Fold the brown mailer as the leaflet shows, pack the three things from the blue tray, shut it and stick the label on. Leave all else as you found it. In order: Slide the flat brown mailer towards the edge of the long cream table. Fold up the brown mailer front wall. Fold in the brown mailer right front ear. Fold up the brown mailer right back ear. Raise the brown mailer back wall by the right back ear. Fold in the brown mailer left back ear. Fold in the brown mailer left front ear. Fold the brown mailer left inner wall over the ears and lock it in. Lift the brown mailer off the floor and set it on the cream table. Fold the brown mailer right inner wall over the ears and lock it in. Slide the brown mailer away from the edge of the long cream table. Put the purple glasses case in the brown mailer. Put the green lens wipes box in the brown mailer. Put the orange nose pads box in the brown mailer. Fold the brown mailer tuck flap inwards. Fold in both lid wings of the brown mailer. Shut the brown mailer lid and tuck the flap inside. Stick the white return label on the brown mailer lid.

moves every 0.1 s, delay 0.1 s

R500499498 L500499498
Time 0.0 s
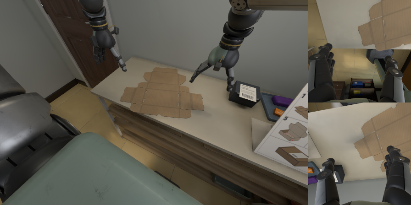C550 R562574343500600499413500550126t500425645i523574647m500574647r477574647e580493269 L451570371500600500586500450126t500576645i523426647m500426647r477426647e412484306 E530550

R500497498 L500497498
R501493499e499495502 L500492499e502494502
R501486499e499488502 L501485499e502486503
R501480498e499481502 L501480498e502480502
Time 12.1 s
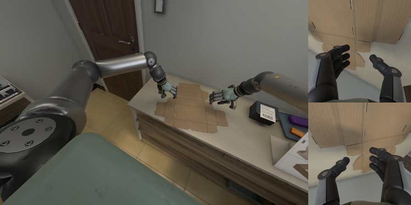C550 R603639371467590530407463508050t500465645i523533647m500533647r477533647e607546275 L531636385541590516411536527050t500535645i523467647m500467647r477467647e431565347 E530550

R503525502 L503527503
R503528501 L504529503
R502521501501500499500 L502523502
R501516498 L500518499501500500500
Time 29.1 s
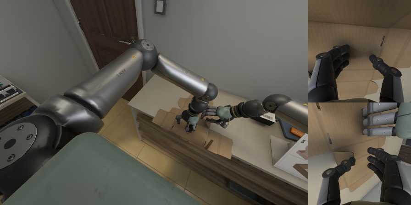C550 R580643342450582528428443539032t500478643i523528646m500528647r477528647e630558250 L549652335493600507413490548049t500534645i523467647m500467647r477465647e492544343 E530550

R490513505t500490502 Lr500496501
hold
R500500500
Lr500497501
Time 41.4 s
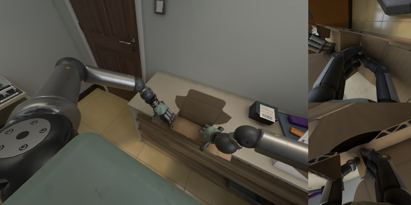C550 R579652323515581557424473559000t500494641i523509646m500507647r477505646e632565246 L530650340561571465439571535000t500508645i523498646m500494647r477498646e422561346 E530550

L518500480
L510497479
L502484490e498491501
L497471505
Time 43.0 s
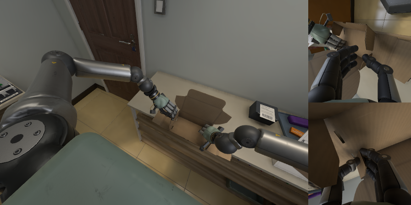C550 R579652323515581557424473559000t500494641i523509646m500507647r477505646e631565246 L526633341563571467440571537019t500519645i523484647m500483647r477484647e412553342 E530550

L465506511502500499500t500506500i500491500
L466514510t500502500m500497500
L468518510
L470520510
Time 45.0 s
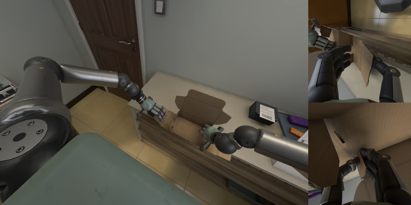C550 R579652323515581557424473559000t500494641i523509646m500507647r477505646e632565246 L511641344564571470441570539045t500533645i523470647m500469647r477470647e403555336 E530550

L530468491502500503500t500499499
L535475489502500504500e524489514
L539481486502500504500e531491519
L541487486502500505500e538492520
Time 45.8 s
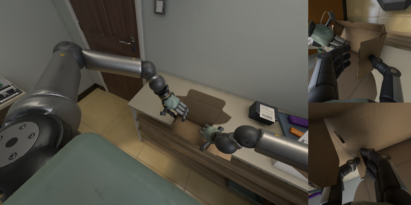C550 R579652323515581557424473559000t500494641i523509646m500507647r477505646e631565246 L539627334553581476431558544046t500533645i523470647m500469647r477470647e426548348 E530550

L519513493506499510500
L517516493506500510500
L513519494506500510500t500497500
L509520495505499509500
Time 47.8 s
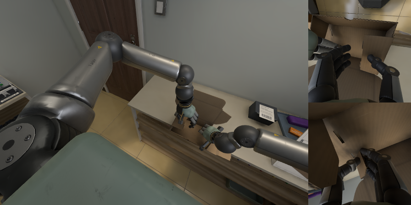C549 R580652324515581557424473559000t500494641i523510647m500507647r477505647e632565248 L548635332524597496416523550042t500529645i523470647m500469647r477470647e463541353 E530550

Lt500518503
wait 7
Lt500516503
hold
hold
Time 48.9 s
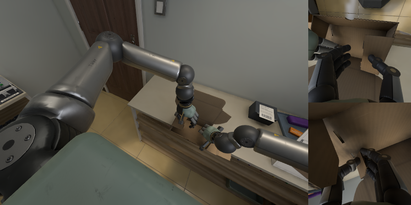C549 R580652324515581557424473559000t500494641i523510647m500507647r477505647e632565248 L549635332524597496416523550043t500531644i523470647m500469647r477470647e463541353 E530550

hold
hold
hold
hold
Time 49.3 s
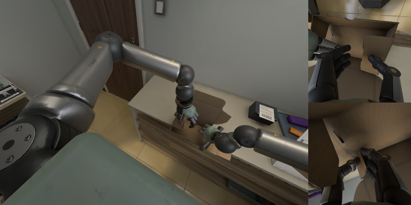C549 R580652324515581557424473559000t500494641i523510647m500507647r477505647e632565248 L549635332524597495416523550043t500530644i523470647m500469647r477470647e463541353 E530550

hold
Lt500515503
hold
hold
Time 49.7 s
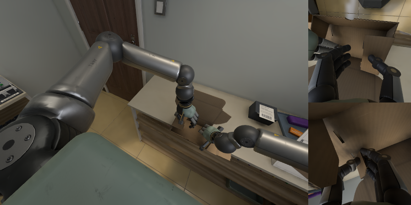C549 R580652324515581557424473559000t500494641i523510647m500507647r477505647e632565248 L549635332524597495416523550043t500530644i523470647m500469647r477470647e463541353 E530550

hold
hold
Lt500515504
hold
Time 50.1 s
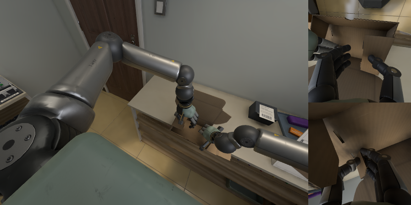C549 R580652324515581557424473559000t500494641i523510647m500507647r477505647e632565248 L549635332525597495416524550043t500530643i523470647m500469647r477470647e463542353 E530550

hold
Lt500515505
hold
hold
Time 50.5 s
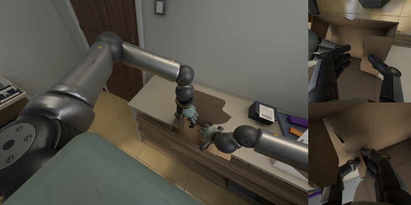C549 R580652324515581557424473559000t500494641i523510647m500507647r477505647e632565248 L549635332525597495416524550043t500530643i523470647m500469647r477470647e463542353 E530550

L499522498
hold
Lt500516504
Lt500517504
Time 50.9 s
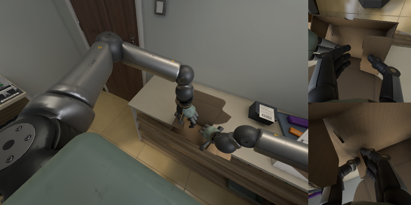C549 R580652324515581557424473559000t500494641i523510647m500507647r477505647e632565248 L548635332524597495416524550042t500529644i523470647m500469647r477470647e463542353 E530550

L499520499496501496500t500506503i500502500m500502500r500502500
L496509500494501492500t500503502i500501500m500501500r500501500
L493497502493501488500t500493499i500505499m500505499r500505499e460507502
L491484503492501487500t500481494i500512497m500512497r500512497
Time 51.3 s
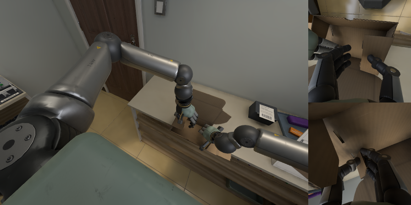C549 R579652324515581557424473559000t500494641i523510647m500507647r477505647e631565247 L548634332527596493417527549040t500529644i523471647m500470647r477471647e460542353 E530550

L488472504493501487500t500470487i500518495m500517495r500518495
L480468506493501487500t500505502i500499501m500499501r500499501
L471472509493501488500t500515506
L461482512494501489500t500518507
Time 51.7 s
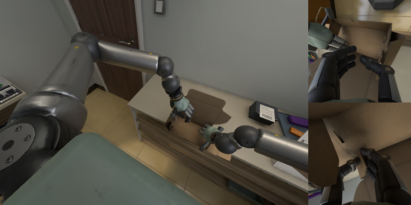C550 R579652323515581557424472559000t500494641i523510647m500507647r477505647e631565246 L542624333543589483424546547010t500510638i523483644m500482644r477483644e438542351 E530550

L453492513494501491500i500496501
L451502512495500492500
L451508511496500494500t500502500
L451512510497501495500
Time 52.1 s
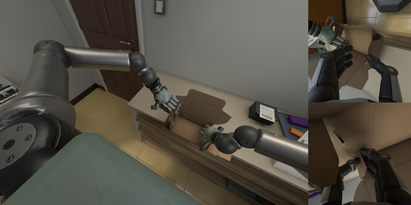C550 R579652323515581557424473559000t500494641i523510647m500507647r477505647e631565246 L524619338555580476432559543035t500527645i523475647m500475646r477475647e412546342 E530550

L453515510498501495500
L461525507500503495500
L468535504503505495500
L480544500506507495500e494507496
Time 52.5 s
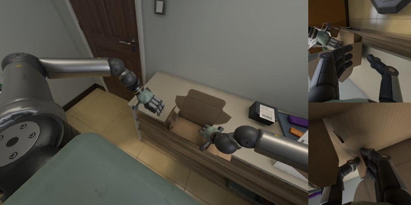C550 R580652323515581557424473559000t500494641i523510647m500507647r477505647e632565246 L505626342561575473438566543036t500528645i523475647m500474646r477475647e395550330 E530550

L490543498507507496500
L496527498505505498500
hold
L501500500
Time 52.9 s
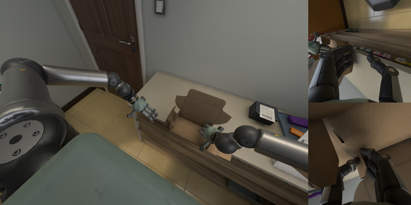C550 R579652323515581557424473559000t500494641i523510647m500507647r477505647e632565246 L499642342563573472447566554036t500528645i523475647m500474647r477475647e394553329 E530550

hold
hold
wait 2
L502500500
hold
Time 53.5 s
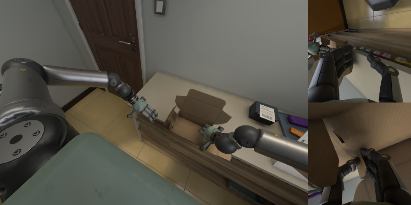C550 R579652323515581557424473559000t500494641i523510647m500507647r477505647e632565246 L499642342562573473447565554036t500528645i523475647m500474647r477475647e394553329 E530550

hold
L500500499m500498500
Lm500483501
Lm500481502
Lm500481501
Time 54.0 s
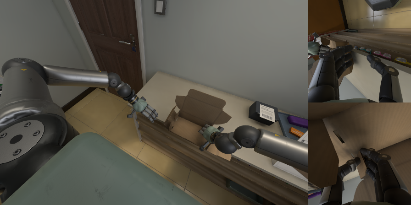C550 R579652323515581557424473559000t500494641i523510647m500507647r477505647e632565246 L499642342562573473447565554040t500528645i523475647m500470647r477475647e394553329 E530550

Lm500480499
Lm500483498
hold
hold
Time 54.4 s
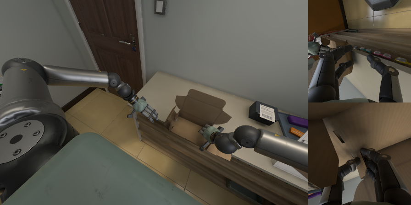C550 R579652323515581557424473559000t500494641i523510647m500507647r477505647e632565246 L499642342562573473447565554065t500528645i523475647m500445648r477475647e394553329 E530550

hold
hold
L514498494501500499500m500499500
L527497487503501497500
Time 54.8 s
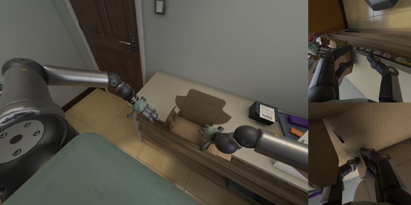C550 R580652323515581557424473559000t500494641i523510647m500507647r477505647e632565246 L500642342562573473447565554070t500528645i523475647m500440646r477475647e394553329 E530550

L533496484504501496500
L533497484504501495500
L532498484506501493500
L531500484507501492500
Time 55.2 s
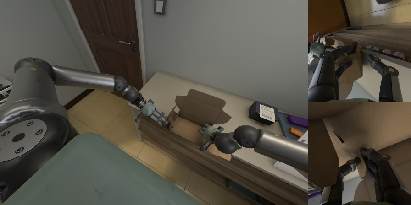C550 R579652323515581557424473559000t500494641i523510647m500507647r477505647e631565246 L514640335567570476452566558071t500528645i523474647m500439646r477475647e399555333 E530550

L530502483508500494500
L529504484510500496500e519507512
L522505487513502500500
L513504491514502504500
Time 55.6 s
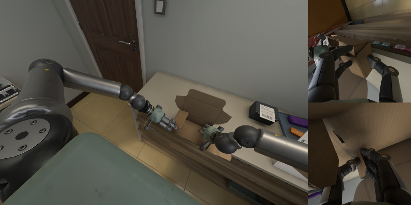C550 R580652323515581557424473559000t500494641i523510647m500507647r477505647e632565246 L526641329573567484458561567071t500528645i523473647m500439646r477474647e405558337 E530550

L506505494513496501500i500503500r500499500
L503507497511490497500i500506499
L501507499510485496500i500505500
L503508501509482497500
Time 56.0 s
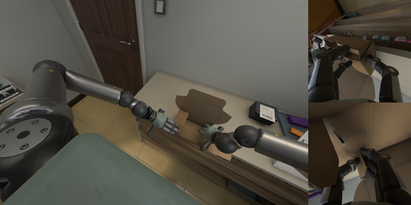C549 R580652324515581557424473559000t500494641i523509647m500507647r477505647e632565247 L529640327574567501453550573071t500528645i523468646m500439646r477474646e407560338 E530550

L505508503507481499500
L505509503507481500500r500501500
L507504501507481499500i500504500
L503501500505482499500i500499501r500502500
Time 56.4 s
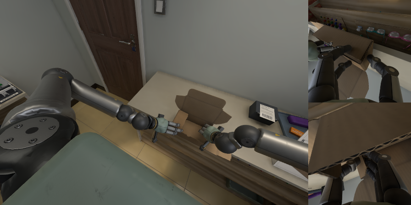C549 R579652324515581557424472559000t500494641i523510647m500507647r477505647e631565247 L530642327572564527437546562071t500528645i523472647m500439646r477473647e408567337 E530550

L501500500503489499500i500497501
Li500495501r500503499
Li499494501
L502500502501499500500i499493501r500504499
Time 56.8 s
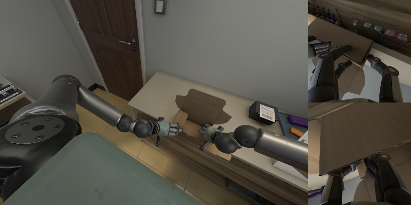C549 R580652324515581557424473559000t500494641i523510647m500507647r477505647e632565247 L530642327569562537429545555071t500528645i523473646m500439646r477473646e412575338 E530550

L502500502
hold
L502500502499500500500i500502500m500502500r500500501
L503500503494501502500i500503500m500506500e506481509
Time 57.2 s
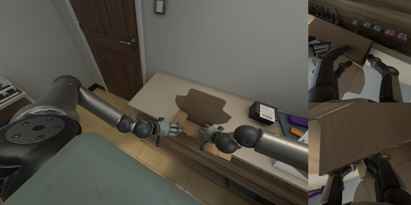C549 R580652324515581557424473559000t500494641i523510647m500507647r477505647e632565247 L530642327568562538429545554072t500529645i523471646m500439646r477474646e412575337 E530550

L503501504490502505500m500509500
L502502505487502508500m500510500r500501500
L501503506486502509500m500511500
L501503506485502510500m500511500e519476514
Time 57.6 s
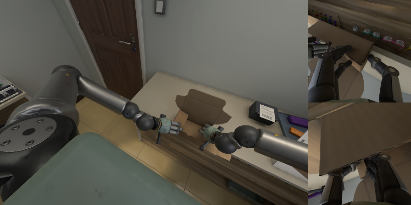C549 R580652324515581557424473559000t500494641i523510647m500507647r477505647e632565247 L531643327565572526428547551062t500529645i523473646m500449646r477473647e415567342 E530550

L501503506485502510500m500511500e521479512
L501502505486503511500m500511500e523481511
L501501505487504513500m500512500
L502501504488505514500m500512500
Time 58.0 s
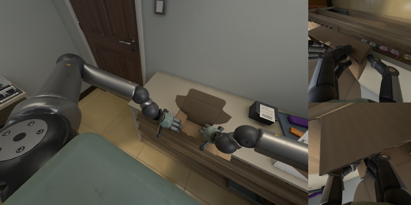C549 R580652324515581557424472559000t500494641i523510647m500507647r477505647e632565247 L531644328555583506424546546049t500529645i523473646m500463646r477472647e423558347 E530550

L502501503488505514500t500496499m500499500r500503499
L501501503488505514500t500494499i500502500m500497500r500504499
L501500502489505513500t500493499i500503500m500498500r500505500
L501501501493503512500r500504500
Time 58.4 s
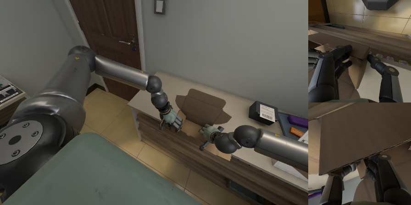C550 R579652324515581557424472559000t500494641i523510647m500507647r477505647e631565246 L531645329537592488420539546044t500527645i523474646m500466647r477474646e434552350 E530550

L502502500498501512500i500503500
L502503499501501511500t500494499m500501500
L502504499502500510500i500503500m500501500r500503500
L502505499503499511500t500493498i500502499m500502499r500504499e533494502
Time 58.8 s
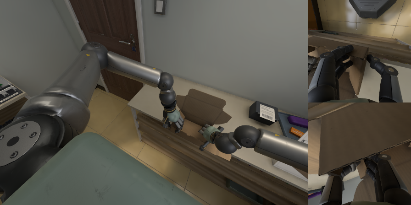C550 R579652323515581557424473559000t500494641i523510647m500507647r477505647e631565246 L532646329522596485416527548042t500526645i523476646m500467647r477476647e446550352 E530550

L503507499505499512500t500492498e538494501
L503508499506499512500t500495499r500502500e541494497
L504508499505499511500t500497499i500498500m500499500e539493496
L503505499504499508500t500497500i500497501m500498501r500500501e530492496
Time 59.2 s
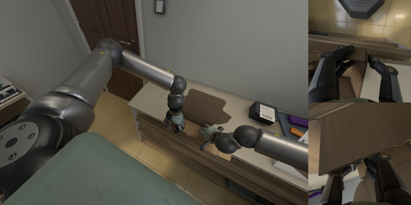C550 R580652324515581557424473559000t500494641i523510647m500507647r477505647e631565246 L532649329507600493414509549039t500525645i523478645m500469646r477477646e461547352 E530550

Lt500498500
Lt500496499
hold
Lt500493499
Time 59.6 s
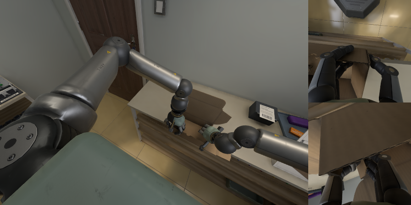C550 R579652324515581557424472559000t500494641i523510647m500507647r477505647e631565246 L532650328502600496413504550043t500527645i523477646m500467647r477476647e468545351 E530550

L501501501500500502500t500484496i500504499m500506499r500506498
L501502502501500504500t500483495i500505499m500507499r500507498
L500503502501500503500t500482495i500507499m500507499r500508498
Lt500483494i500506499m500505499r500508498
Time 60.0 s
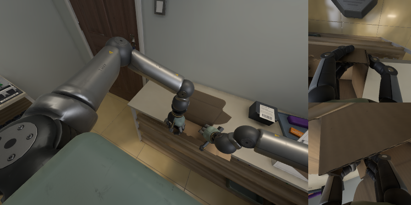C550 R580652324515581557424473559000t500494641i523510647m500507647r477505647e631565246 L531651329499600497414500551034t500524644i523479646m500472646r477479646e470545351 E530550

L500502502t500483494i500505499
Lr500506498
L501502501t500483494i500505499m500504499r500508498
L501502501t500483494i500506499r500508498
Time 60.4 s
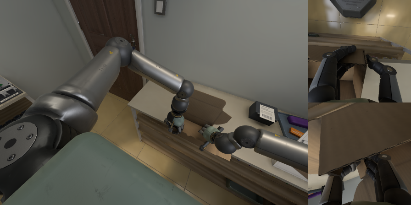C550 R580652324515581557424473559000t500494641i523510647m500507647r477505647e632565246 L531651329498600498414500551026t500519643i523483645m500475645r477482645e470545351 E530550

L501502502t500483494m500504500r500509498
L500502502i500504499m500503500r500509497
L500501502499499499500t500484494r500510497
L500501502499499497500t500482493i500505499m500504499r500513496
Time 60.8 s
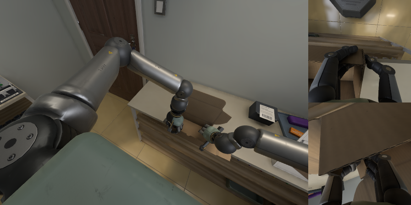C549 R580652324515581557424473559000t500494641i523510647m500507647r477505647e632565246 L530652330499600498414500551018t500515642i523487644m500480645r477482646e469545351 E530550

L500501502499498495500t500482493i500505499m500504499r500515495
L500500502498498494500t500482493i500505499m500504499r500517495
L500500502498499493500t500482492m500505498r500518493
L501500502498499491500t500482492m500506498r500520492
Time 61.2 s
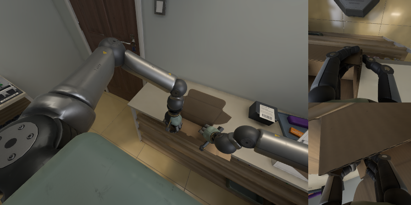C550 R580652324515581557424473559000t500494641i523510647m500507647r477505647e632565246 L529652330506600496414507551013t500512642i523492643m500482644r477482647e463546352 E530550

L501500502498499490500t500482492i500502500m500508498r500522491
L501500502498499490500t500482492i500505498m500507498
L501499502499499490500i500505498m500508498
L501499502499499489500t500482492m500509497r500522491
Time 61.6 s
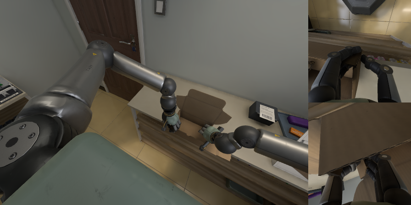C550 R580652324515581557424473559000t500494641i523510647m500507647r477505647e632565246 L529652330519598493416520551010t500510641i523496642m500482645r477482647e452548353 E530550

L501500502498499489500i500502499r500523490
L501500502498500489500i500502499m500510496
L502499501499500492500t500483492m500511496r500524489
Lm500512495r500525489
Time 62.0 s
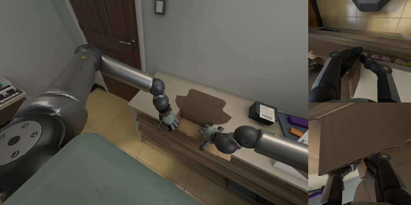C550 R580652323515581557424473559000t500494641i523510647m500507647r477505647e632565246 L528652330532594491420532551009t500508641i523498641m500481645r477482647e440551351 E530550

L503498501
hold
Lt500493496i500495504m500506501r500511495
Lt500507500i500484505m500515495r500490500
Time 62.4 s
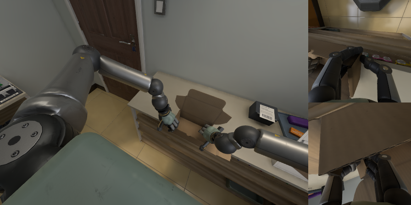C550 R580652323515581557424472559000t500494641i523510647m500507647r477505647e632565246 L528652330533594490421533551009t500508641i523499641m500481645r477483648e438552351 E530550

Lt500509500r500489500
Lt500509500i500486503m500514495r500488500
Lt500504500m500512496r500497500
L498500502500499500500t500498499i500489501m500512496r500503500
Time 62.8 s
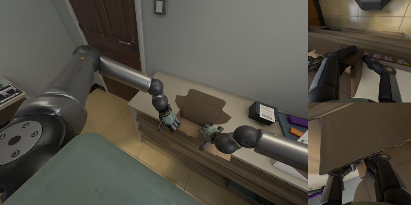C550 R579652324515581557424472559000t500494641i523510647m500507647r477505647e631565246 L529651330534593491421534551013t500517641i523483646m500486645r477472648e438552351 E530550

Lt500490499i500488501r500505500
hold
Li500504500r500503500
Li500512499m500513495
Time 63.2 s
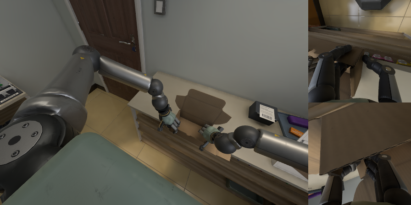C550 R579652324515581557424472559000t500494641i523510647m500507647r477505647e631565246 L529651330534593491421534550010t500514642i523472647m500486645r477476647e438552351 E530550

Lt500495498i500514498
Li500514497
Li500509498
Lt500502503i500501500m500506501r500504499
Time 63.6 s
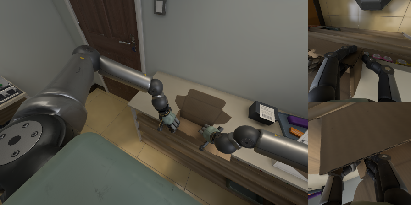C550 R579652324515581557424472559000t500494641i523510647m500507647r477505647e631565246 L529651331534594491421534550010t500513642i523487645m500486645r477478647e438552351 E530550

Lt500506506i500491502m500517492r500518494
Lt500505506i500485502
Lt500505505i500485502r500517492
Lt500502503i500485501m500515493r500517492
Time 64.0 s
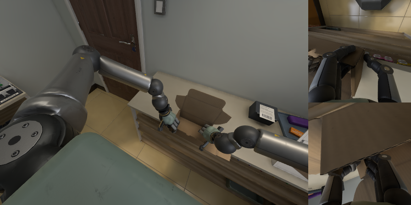C550 R579652324515581557424472559000t500494641i523510647m500507647r477505647e631565246 L529651330535593491421534550012t500519647i523479647m500490645r477489644e438552351 E530550

Lt500497500i500489501m500514493r500517491
Lt500492496i500496501m500514493r500516491
Lt500491494i500507500m500514493r500516491
hold
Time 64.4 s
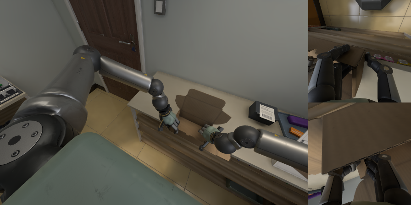C550 R579652324515581557424472559000t500494641i523510647m500507648r477505647e631565246 L529652330534593491421534551010t500521648i523468648m500493643r477493643e438552351 E530550

hold
hold
hold
Lt500492499i500505499m500507497r500501499
Lt500487497i500508498m500516491r500491500
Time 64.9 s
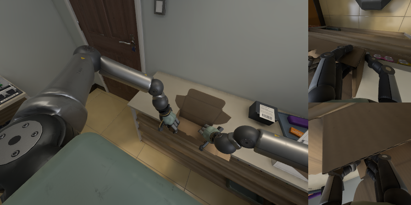C550 R579652323515581557424472559000t500494641i523510647m500507648r477505647e631565246 L530652330534593491421534551009t500521646i523475648m500494643r477493642e438552351 E530550

Lt500481495i500510497r500492498
Lt500478493i500508497r500492498
Lt500476491i500504499r500489501
Lt500476489i500497501r500492502
